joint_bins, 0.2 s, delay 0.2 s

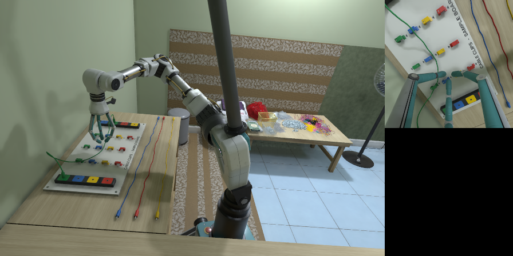R joints 150 54 -117 113 115 -88 -52, 603 -258 115, 1 0 -100, -26 96 0, 16, tips 0 -15 200, 12 7 200, -12 7 200. Torso joints 136. Base. Camera 465 718 732, -25 -83 -49, -97 24 8

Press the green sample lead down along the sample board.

122 127 119 125 113 121 124 26 128 128 128 128 128 128 128 128 128 128 128 128 128
